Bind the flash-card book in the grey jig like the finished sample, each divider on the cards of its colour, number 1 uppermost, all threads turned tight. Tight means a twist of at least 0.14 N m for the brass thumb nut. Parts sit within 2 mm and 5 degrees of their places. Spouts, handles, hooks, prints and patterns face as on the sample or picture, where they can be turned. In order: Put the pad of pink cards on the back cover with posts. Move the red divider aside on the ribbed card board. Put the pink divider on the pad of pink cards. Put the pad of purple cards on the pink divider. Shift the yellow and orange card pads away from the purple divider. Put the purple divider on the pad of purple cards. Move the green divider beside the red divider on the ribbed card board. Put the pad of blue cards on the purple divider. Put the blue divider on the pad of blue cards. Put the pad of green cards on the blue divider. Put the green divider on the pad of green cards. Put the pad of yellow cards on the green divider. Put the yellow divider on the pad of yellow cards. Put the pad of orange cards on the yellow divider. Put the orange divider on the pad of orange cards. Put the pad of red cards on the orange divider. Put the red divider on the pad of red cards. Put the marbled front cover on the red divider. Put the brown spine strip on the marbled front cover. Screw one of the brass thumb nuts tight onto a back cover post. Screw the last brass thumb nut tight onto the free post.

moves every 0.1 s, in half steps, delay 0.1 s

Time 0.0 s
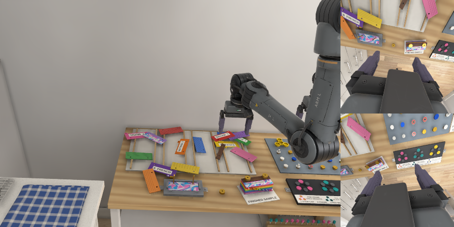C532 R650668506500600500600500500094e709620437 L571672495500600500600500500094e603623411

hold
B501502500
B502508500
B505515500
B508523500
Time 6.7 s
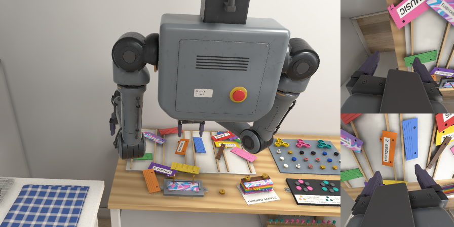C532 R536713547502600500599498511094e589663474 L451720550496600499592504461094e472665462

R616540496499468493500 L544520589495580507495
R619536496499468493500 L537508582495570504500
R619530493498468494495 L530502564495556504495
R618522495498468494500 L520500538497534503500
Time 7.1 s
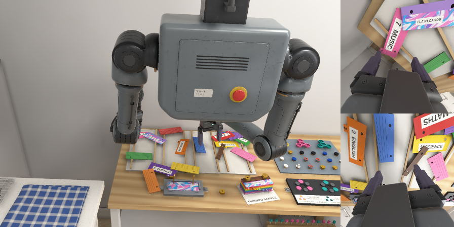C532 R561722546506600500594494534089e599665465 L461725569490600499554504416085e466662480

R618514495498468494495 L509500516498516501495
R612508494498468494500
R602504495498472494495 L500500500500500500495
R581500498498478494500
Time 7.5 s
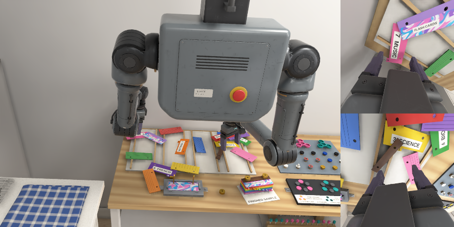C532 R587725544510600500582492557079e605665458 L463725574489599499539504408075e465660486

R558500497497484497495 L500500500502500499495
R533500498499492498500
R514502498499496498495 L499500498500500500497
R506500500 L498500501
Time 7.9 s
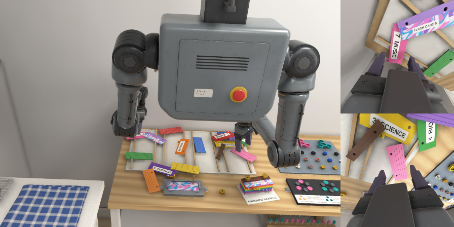C532 R601725543512599500574491567064e607664455 L463725574489599500539504408062e465660486

hold
hold
hold
hold
R500502500500500500497
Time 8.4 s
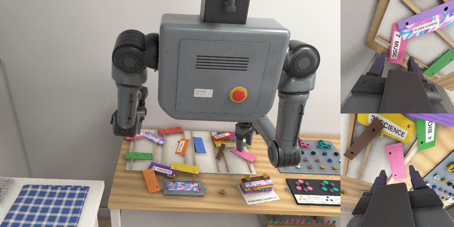C532 R601725544513599500573491567064e607664456 L463725574489599500539504408062e465660486

R500502500500500500497
R500500500
hold
R500500500500500500497
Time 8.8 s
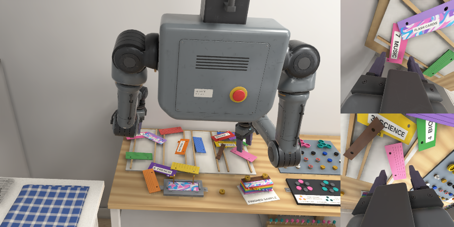C532 R601725544513599500573491567061e608664456 L463725574489599500539504408062e465660486

R500500500
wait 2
R498504501
R500510503503500500500
R503522500
R504536499
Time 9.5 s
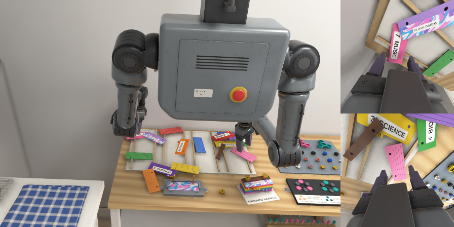C532 R601727544513599501573490567061e609664456 L463725574489599500539504408062e465660486

R504540502
R504536502
R503526500
R502514499
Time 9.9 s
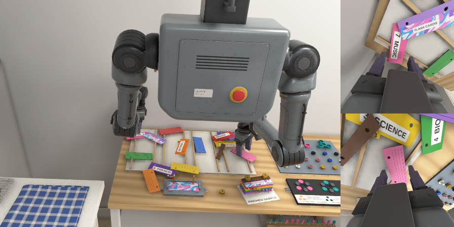C532 R602734544513599501573490567061e612664457 L463725574489599500539504408062e465660486

hold
hold
R500500500500500500485
hold
hold
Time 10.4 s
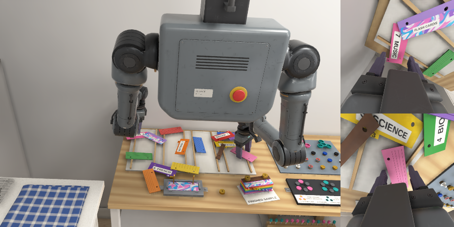C532 R602736544513599501573490567061e612664457 L463725574489599500539504408062e465660486

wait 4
R500500500500500500495
hold
hold
R500496500
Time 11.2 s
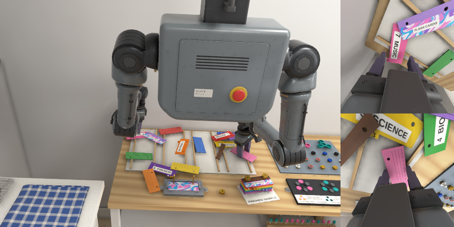C532 R602736544513599501573490567049e612664457 L463725574489599500539504408062e465660486

R500490500
R499474498500502500500
R496460495500506500500
R485450489501512502500
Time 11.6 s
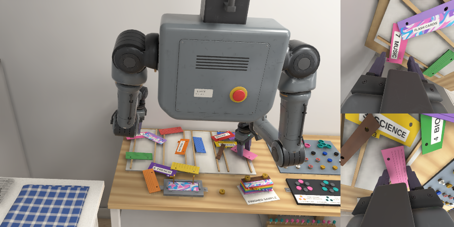C532 R602731543513599501575490566049e610664456 L463725574489599500539504408062e465660486

R472446480503522500500
R453454464504538502500
R436470452505554503500
R422486438507568505500
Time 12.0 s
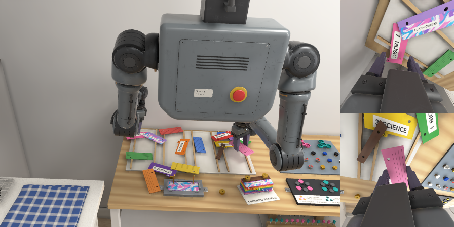C532 R592721536511599501590489542049e608664449 L463725574489599500539504408062e465660486

R411496432507576505500
R404500427508582506500
R401500424508584506500
R400500423505586506500
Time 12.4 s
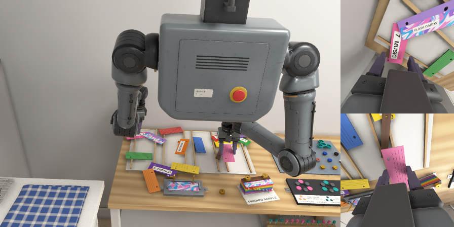C532 R574720523509600501599491490049e614662444 L463725574489599500539504408062e465660486

R400500426505586506500
R398500427505586506500
R400500426504586507500
R401500427504584507500
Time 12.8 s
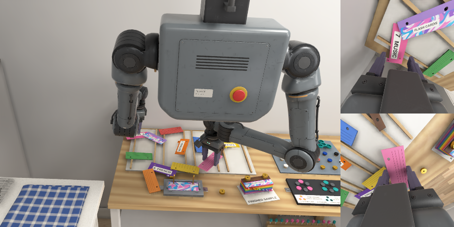C532 R552720506505600501573497431049e621661450 L463725574489599500539504408062e465660486

R403500429502582506500
R413500435500574506500
R424500444500564506500
R445500458501548504500
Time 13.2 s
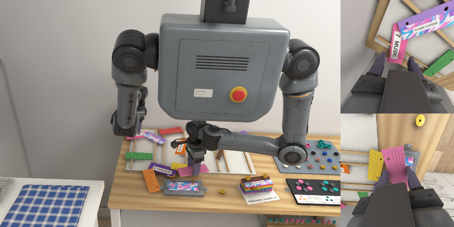C532 R532720491502600500522500403049e616663460 L463725574489599500539504408062e465660486

R462500472501532502500
R480500486498518501500
R491500492498508501500
R497500497500504500500
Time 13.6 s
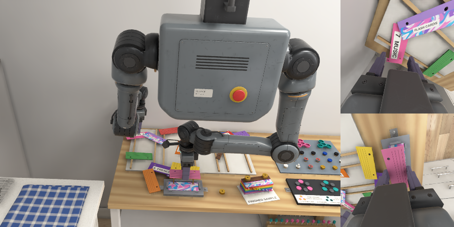C532 R525721485500600500501500400049e610664464 L463725574489599500539504408062e465660486

hold
hold
hold
hold
hold
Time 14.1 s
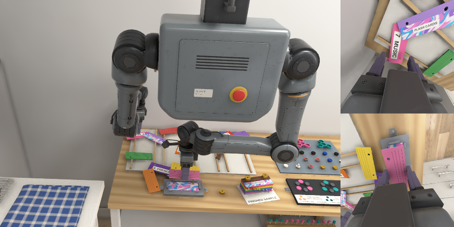C532 R525721485500600500500500400049e609664464 L463725574489599500539504408062e465660486

hold
R500500497
R499500496
R498504494
R499508496
R499512496
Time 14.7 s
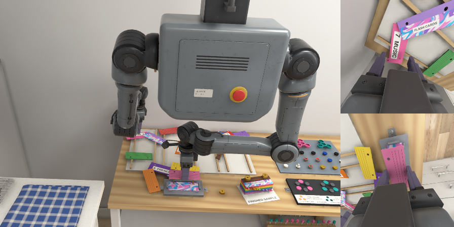C532 R524721484500600500500500400049e609664463 L463725574489599500539504408062e465660486

R500516497
R500522500
R500528503
R500536500
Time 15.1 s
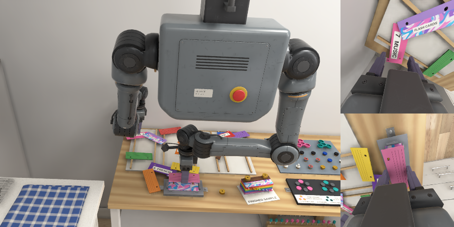C532 R524725484500600500500500400049e608665460 L463725574489599500539504408062e465660486

R500540500
R502534499
R500524500
hold
